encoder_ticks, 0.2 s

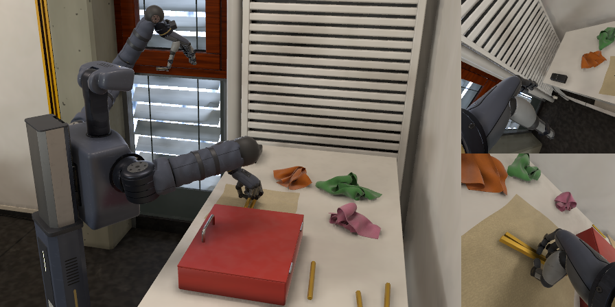R joints 100 19 -115 94 -111 91 -50, 573 -121 817, 0 0 -100, 61 -80 0, 3, tips 18 33 107, 20 56 108, 7 45 62, -10 43 56, -22 42 51. L joints 117 38 -55 72 73 -115 28, 543 281 1270, 0 0 -100, -100 0 0, 96, tips 15 12 123, 21 -106 124, 4 -106 125, -13 -107 122, -28 -104 102. Torso joints 575. Base. Camera -597 -1512 1747, 57 73 -38, 79 -61 0
3191,2259,739,3113,788,3081,1474,3,18,33,107,20,56,108,7,45,62,-10,43,56,-22,42,51,3384,2476,1422,2867,2874,742,2369,96,15,12,123,21,-106,124,4,-106,125,-13,-107,122,-28,-104,102,575,0,0,2048

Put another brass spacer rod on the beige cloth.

3187,2259,737,3114,784,3078,1477,0,17,35,105,20,50,104,7,44,63,-10,43,56,-21,41,51,3384,2477,1422,2868,2875,742,2370,96,15,12,123,21,-106,124,4,-106,125,-13,-107,122,-28,-104,102,575,0,0,2048
